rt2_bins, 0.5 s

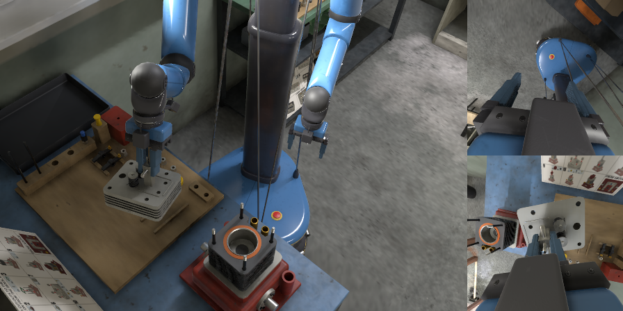R 608 -86 1135, 34 6 -94, 0 -100 -6, 22. L 162 216 844, 0 0 -100, 0 -100 0, 94. Base. Camera 1185 330 2040, -59 -21 -78, -36 93 2

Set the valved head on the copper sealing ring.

0 128 188 144 119 127 194 255 128 128 128 128 128 128 0 128 128 128
